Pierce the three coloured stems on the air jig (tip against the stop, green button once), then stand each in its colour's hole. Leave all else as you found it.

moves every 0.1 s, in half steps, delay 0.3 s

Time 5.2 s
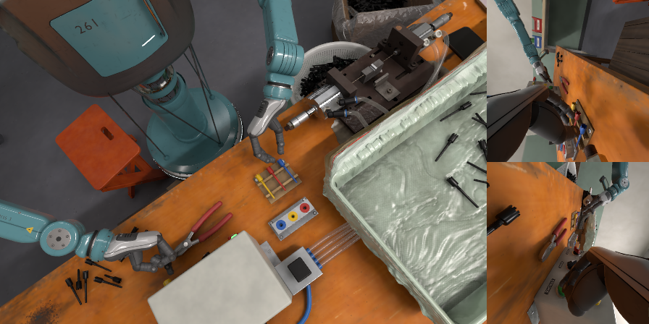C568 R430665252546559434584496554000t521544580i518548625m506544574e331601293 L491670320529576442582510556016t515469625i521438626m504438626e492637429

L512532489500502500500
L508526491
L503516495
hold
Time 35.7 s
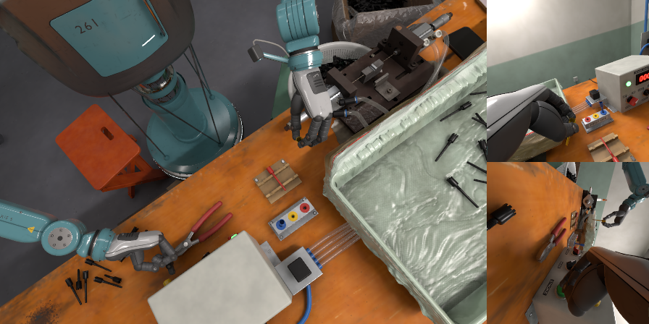C568 R431665252546559434584496554000t521544580i517548625m506544574e332601293 L504642310473585455431515570006t516464624i521442625m504443625e502630418

L482536417475438520500e425514428
L499536431477458507500e468494446
L510534447484476499500e495488466
L513526465489488498500e508486477
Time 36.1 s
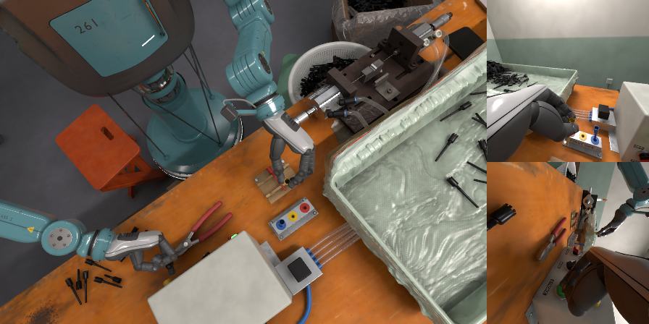C568 R431665252546559434584496554000t521544580i517548625m506544574e332601293 L498647290486571431403503523006t516464624i521442625m504443625e479639399

L509514482494494498500e509492489
L503506495498498499500e504496498
hold
hold
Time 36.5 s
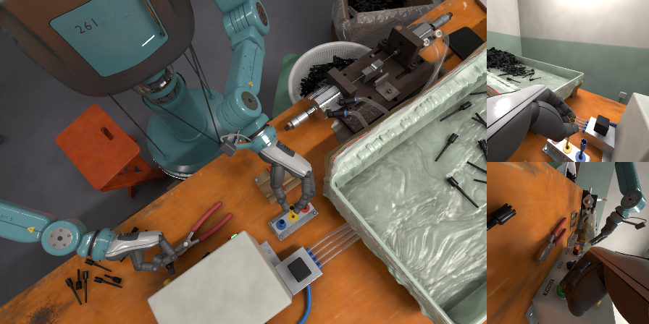C568 R431665252546559434584496554000t521544580i517548625m506544574e332601293 L500652282495565424401506511006t516464624i521442625m504443625e480637393

hold
R500500500
L502506501
L502516501497500501500e506502506
L502520501496500500500e511500509
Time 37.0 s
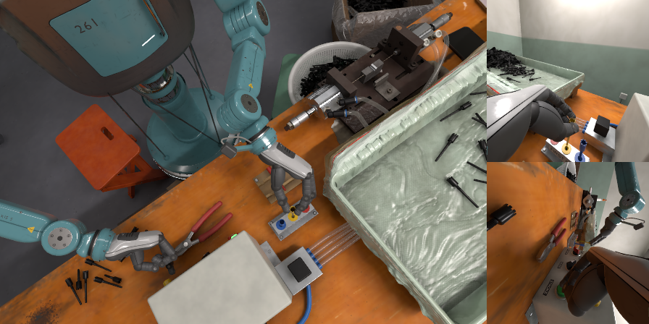C568 R431665252546559434584496554000t521544580i517548625m506544574e332601293 L500652282495565424401506511006t516464624i521442625m504443625e480637393

L502516501e511496505
L501510498e509496501
L500512500t500486495i500508497m500506497
L500510500
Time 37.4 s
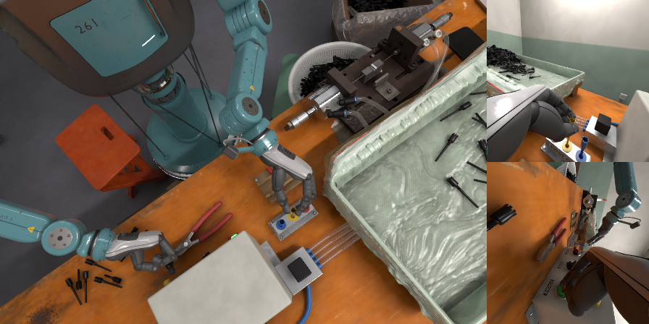C568 R431665252546559434584496554000t521544580i517548625m506544574e332601293 L500655282496563423401506511006t516464624i521442625m504443625e481636394

hold
hold
hold
L500508500
